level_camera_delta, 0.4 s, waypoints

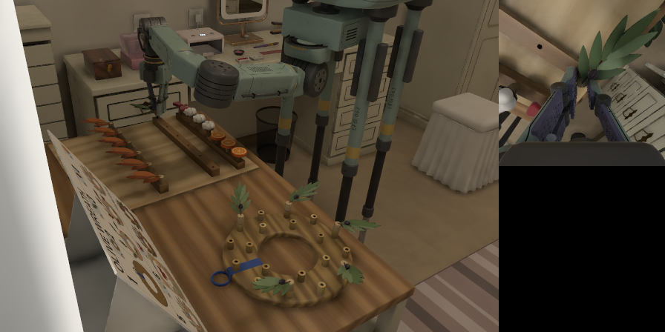R -258 609 1313, -1 100 -1, -94 0 34, 14. Base. Camera 672, 3 52 85, 100 -5 0

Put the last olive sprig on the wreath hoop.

R509432480500485500486 B500500500
